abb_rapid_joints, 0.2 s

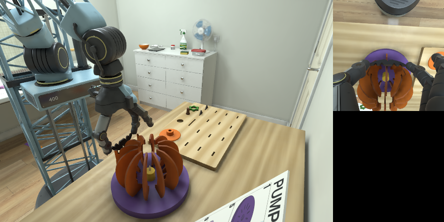R joints 44 31 50 122 -32 42 -71, 591 -13 132, -1 4 -100, -15 99 4, 91, tips 0 -59 176, 30 108 169, 0 55 178, -30 108 169. Torso joints 507. Camera 1031 -283 475, -60 66 -46, 74 67 -1
MoveAbsJ [43.8,30.8,50.4,121.8,-32.4,42.5,-71.1], vmax, fine, tool0;
g_MoveTo 90.7;
Set_thumb [0.0,-59.4,175.9];
Set_index [30.3,107.7,168.6];
Set_middle [0.0,54.7,178.0];
Set_ring [-30.3,108.0,169.3];
Set_torso [506.7];

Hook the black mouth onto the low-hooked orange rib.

MoveAbsJ [42.5,31.6,48.8,122.3,-34.0,41.0,-69.8], vmax, fine, tool0;
g_MoveTo 76.0;
Set_thumb [0.0,-56.2,175.8];
Set_index [30.3,108.4,168.6];
Set_middle [0.0,49.0,177.9];
Set_ring [-30.3,108.6,168.5];
